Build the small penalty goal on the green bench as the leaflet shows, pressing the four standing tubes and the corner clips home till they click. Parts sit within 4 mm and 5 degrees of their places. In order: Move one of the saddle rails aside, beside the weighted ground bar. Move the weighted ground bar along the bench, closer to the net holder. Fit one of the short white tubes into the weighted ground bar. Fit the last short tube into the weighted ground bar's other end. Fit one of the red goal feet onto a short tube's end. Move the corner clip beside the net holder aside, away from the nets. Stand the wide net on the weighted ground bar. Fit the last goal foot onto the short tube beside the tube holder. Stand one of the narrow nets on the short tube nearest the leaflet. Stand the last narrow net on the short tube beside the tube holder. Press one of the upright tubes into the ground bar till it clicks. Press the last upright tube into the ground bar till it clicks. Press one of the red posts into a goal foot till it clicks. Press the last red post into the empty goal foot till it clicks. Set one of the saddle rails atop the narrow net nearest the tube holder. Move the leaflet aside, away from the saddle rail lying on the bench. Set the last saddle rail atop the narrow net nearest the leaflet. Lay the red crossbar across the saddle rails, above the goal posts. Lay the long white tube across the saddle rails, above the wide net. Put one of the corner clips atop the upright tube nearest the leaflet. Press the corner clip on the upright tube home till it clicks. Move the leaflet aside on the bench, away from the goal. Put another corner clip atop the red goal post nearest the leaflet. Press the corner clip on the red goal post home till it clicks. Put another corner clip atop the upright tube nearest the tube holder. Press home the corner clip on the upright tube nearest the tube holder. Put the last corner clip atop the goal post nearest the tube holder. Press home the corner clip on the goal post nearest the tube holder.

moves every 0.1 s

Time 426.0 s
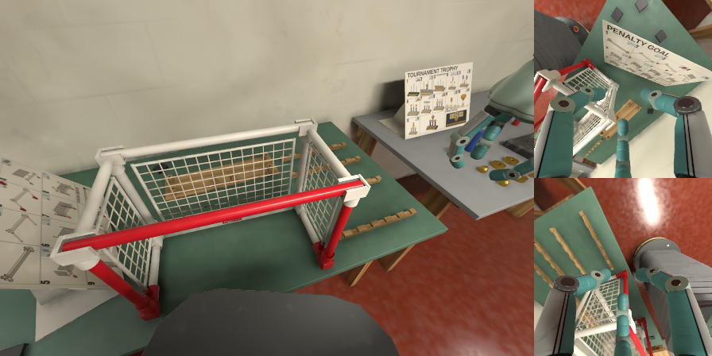C544 R588559320500600499444500417041t500471647i525515647m475514646e631526274 L385542318499600499400499504058t500537647i532482647m468482647e365518258 E503544

B487523447
B485528437
B484531432
B484531432
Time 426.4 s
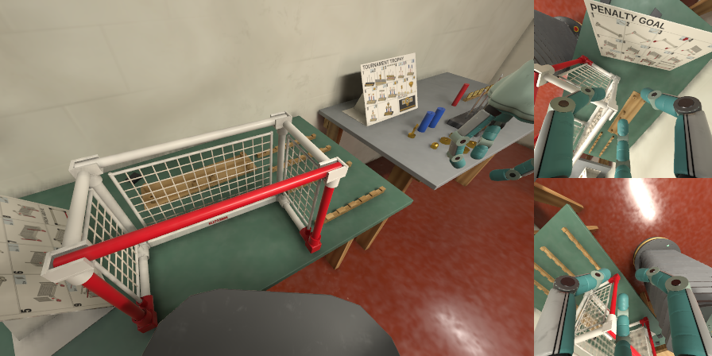C544 R588558320501600500444500417041t500471647i525515647m475514646e633526277 L386543319500600499400500504058t500537647i532482647m468482647e367518258 E503544

B485528436
B488524446
B491517460
R502500500 B495510478
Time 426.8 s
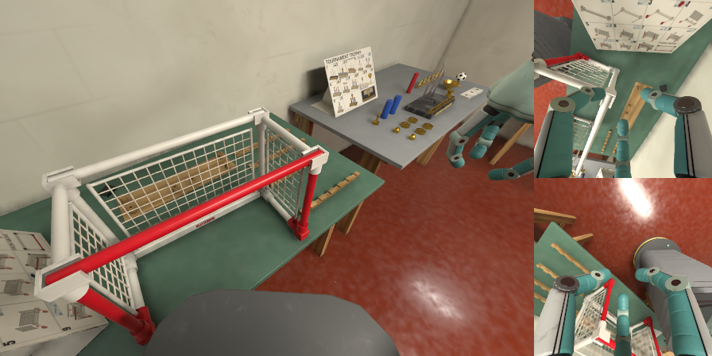C544 R589558320501600500444500417041t500471647i525515647m475514646e633526275 L386543319500600499400500504058t500537647i532482647m468482647e368518260 E503544

B497504489
B494505484
B487510468
B481516452
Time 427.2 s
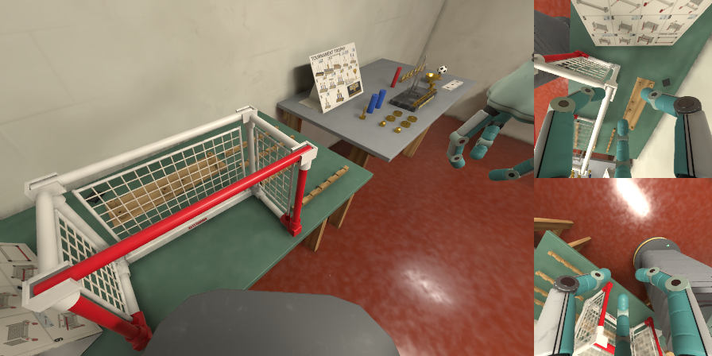C544 R588559320500600499444499417041t500471647i525515647m475514646e631526274 L385543318499600499400500504058t500537647i532482647m468482647e365518257 E503544

B477521440
B474524433
B473524431
B475522434
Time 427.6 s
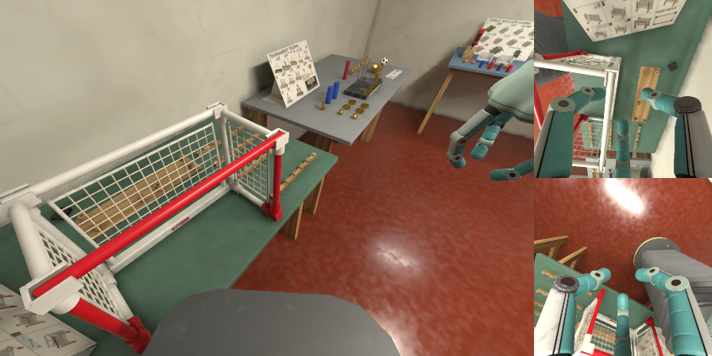C544 R588558320501600500444500417041t500471647i525515647m475514646e633526278 L386543319500600499400500504058t500537647i532482647m468482647e367518259 E503544

B479519443
B484515456
B490509472
B495504487
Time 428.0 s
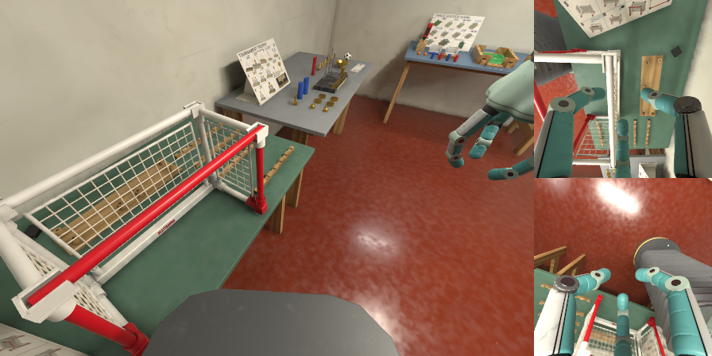C544 R588558321501600500444500417041t500471647i525515647m475514646e633526274 L386543319500600499400500504058t500537647i532482647m468482647e367518261 E503544

B494502487
B487504473
B478508455
B471511443
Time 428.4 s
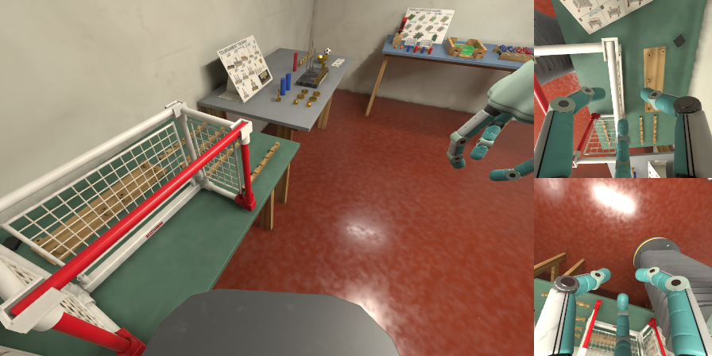C544 R588559319500600499444500417041t500471647i525515647m475514646e631526275 L385543318500600499400500504058t500537647i532482647m468482647e366518257 E503544

B467512434
B466512431
B468512433
B472511441
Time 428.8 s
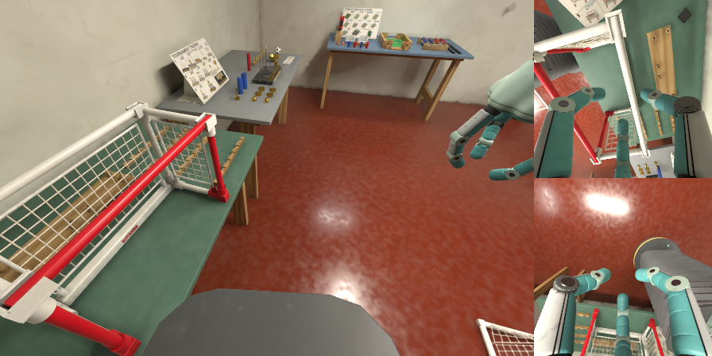C544 R588558320500600500444500417041t500471647i525515647m475514646e632526278 L386543319500600499400500504058t500537647i532482647m468482647e366518260 E503544

B478508454
B486505471
B494504487
B500511497
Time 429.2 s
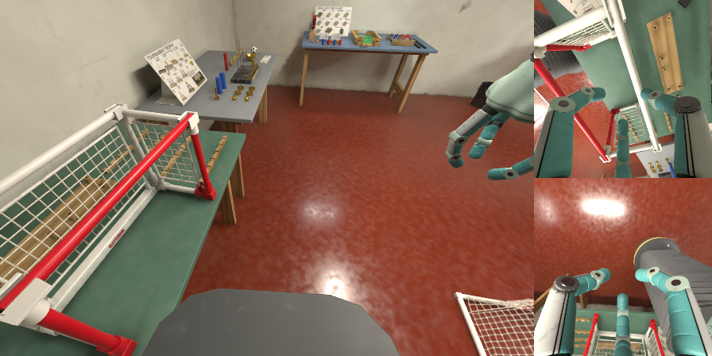C544 R588558321500600500444500417041t500471647i525515647m475514646e632526274 L385543319500600499400500504058t500537647i532482647m468482647e367518262 E503544

B503523501
B504533501
B504534501
L494500496500500499500 B503523501
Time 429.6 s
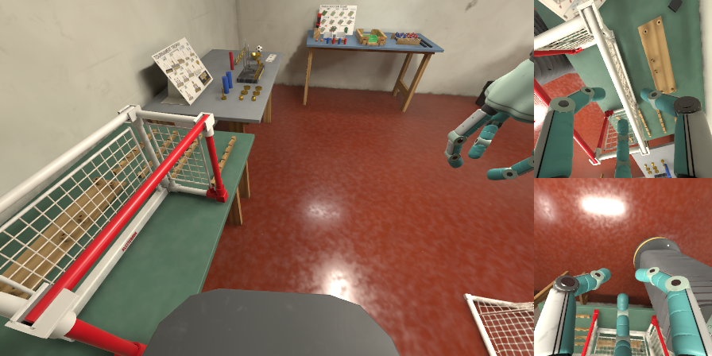C544 R588558320501600500444500417041t500471647i525515647m475514646e635526272 L385544319500600499400500504058t500537647i532482647m468482647e369518260 E503544

hold
hold
hold
hold
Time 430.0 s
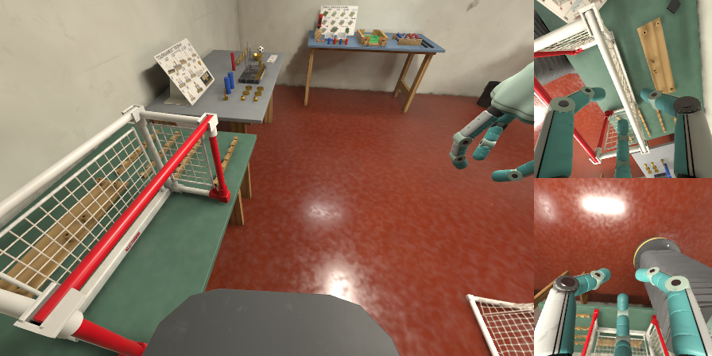C544 R589559320500600500443500418041t500471647i525515647m475514646e631527272 L386542318499600499400499505058t500537647i532482647m468482647e365517261 E503544

L493503500
hold
hold
hold
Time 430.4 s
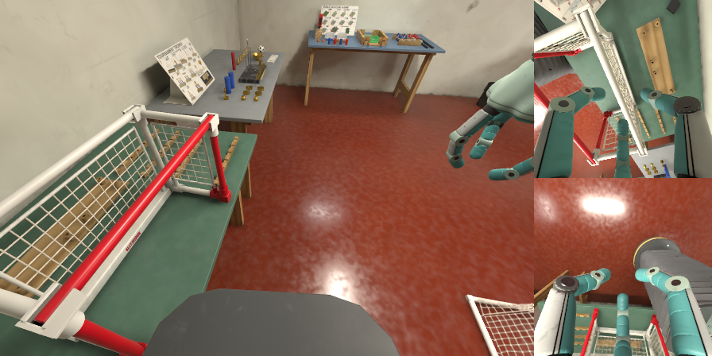C544 R588558320501600500444500417041t500471647i525515647m475514646e633526273 L386543319500600499400500504058t500537647i532482647m468482647e367518260 E503544

hold
hold
hold
hold
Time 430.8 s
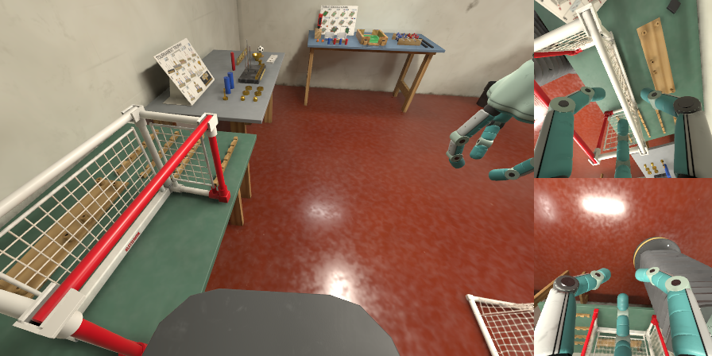C544 R588558320500600500444500417041t500471647i525515647m475514646e632526273 L385543319500600499400500504058t500537647i532482647m468482647e366518261 E503544

R499501499 L499501499
R500508499e499509501 L500508499e501508502
R501517498e499518501 L501516498e501518502
R501526498e499527501 L501525498e500527502
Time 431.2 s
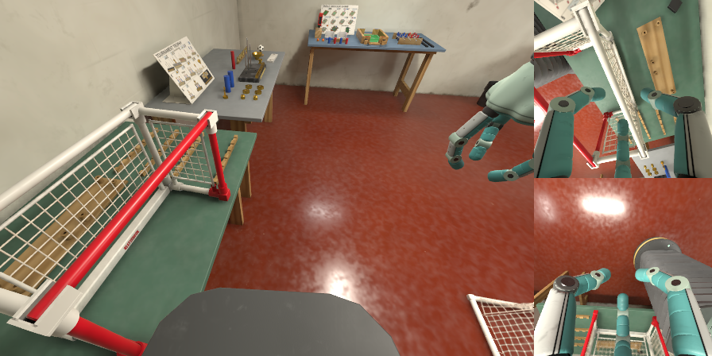C544 R588559320501600500444500417041t500471647i525515647m475514646e632525273 L386543319500600499400500504058t500537647i532482647m468482647e366517261 E503544

R501528499e500529502 L501528498e500529502
R500528499e500528502 L500528499e500528502
R500523499e499525502 L500523499e501524502
R500515498e498518501 L500515499e503517502
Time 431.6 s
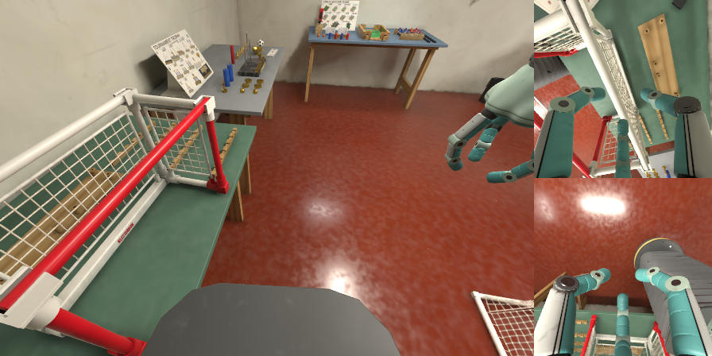C544 R588559320501600500444500417041t500471647i525515647m475514646e633526273 L386544319500600499400500504058t500537647i532482647m468482647e366518261 E503544

hold
hold
hold
hold
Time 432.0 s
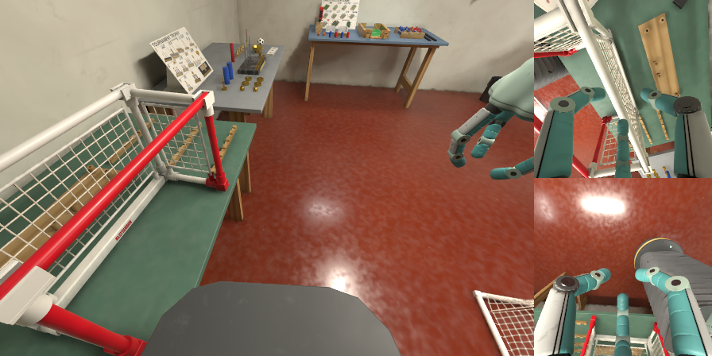C544 R588558320501600500444500417041t500471647i525515647m475514646e632526273 L386542319500600499400500504058t500537647i532482647m468482647e367517261 E503544

hold
hold
L488500499
L474501500
L457503502
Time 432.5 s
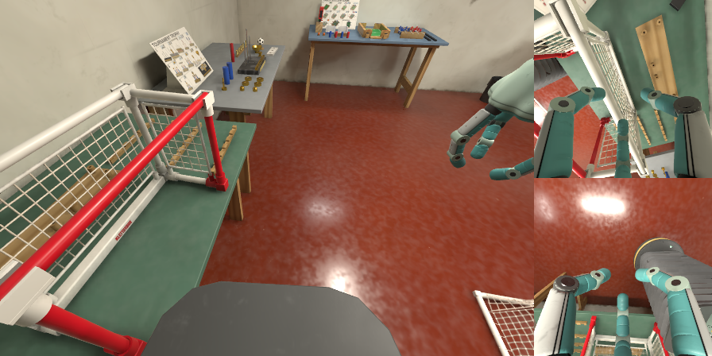C544 R588558320500600500444500417041t500471647i525515647m475514646e632526273 L380543319500600499400500505058t500537647i532482647m468482647e366518260 E503544

R500499499 L447504503501499500500
L442506504
L440508503
L441512501501499501500
